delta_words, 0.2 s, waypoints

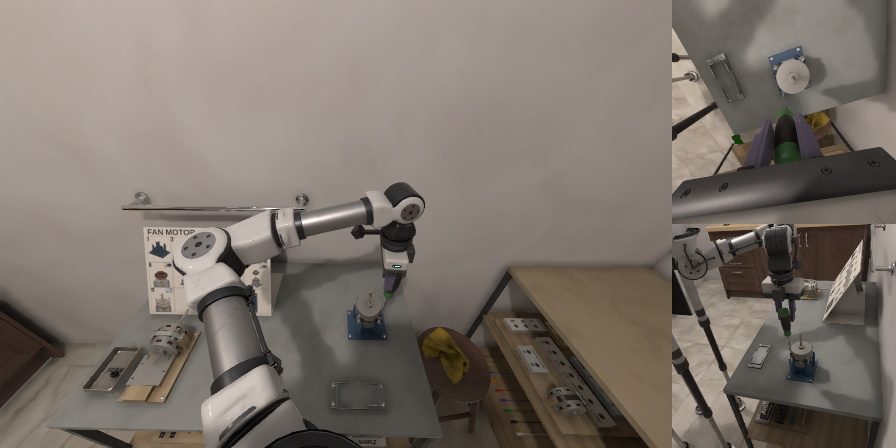R 130 445 378, 0 100 0, 10 0 100, 29. Base. Camera 707, 0 58 81, 100 0 0

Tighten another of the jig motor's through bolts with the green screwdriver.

R down 1 away 1 cw 31 close 9 B500500500
